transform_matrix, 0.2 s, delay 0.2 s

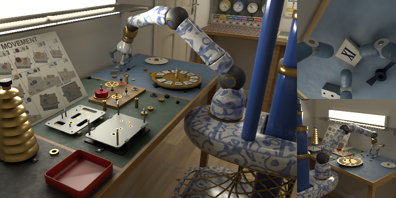R 699 -113 801, 35 4 -94, -93 -11 -35, 40, tips 0 -28 133, 24 14 133, -24 13 132. Base. Camera -137 1118 1269, 42 -81 -41, -88 -47 2
matrix: 0.115 -0.929 0.351 0.699 -0.993 -0.109 0.035 -0.113 0.005 -0.353 -0.936 0.801; gripper: 0.040; thumb: 0.000 -0.028 0.133; index: 0.024 0.014 0.133; middle: -0.024 0.013 0.132
base: 0.000 0.000 0.000

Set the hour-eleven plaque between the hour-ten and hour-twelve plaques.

matrix: 0.115 -0.972 0.205 0.698 -0.993 -0.115 0.015 -0.113 0.008 -0.205 -0.979 0.791; index: 0.025 0.013 0.132; middle: -0.025 0.014 0.132
